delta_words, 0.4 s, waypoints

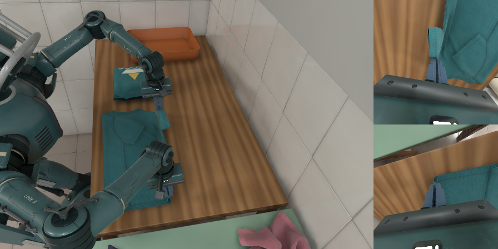R -7 818 506, 13 99 3, -97 14 -18, 4. L -61 753 850, 9 100 2, -98 9 -19, 2. Base. Camera 869, 5 70 71, 100 -6 0

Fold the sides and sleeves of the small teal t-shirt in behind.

R left 21 up 2 near 4 tipaway 1 tipright 6 close 3 L left 53 up 3 near 11 tipaway 1 tipright 5 open 2 B500500500
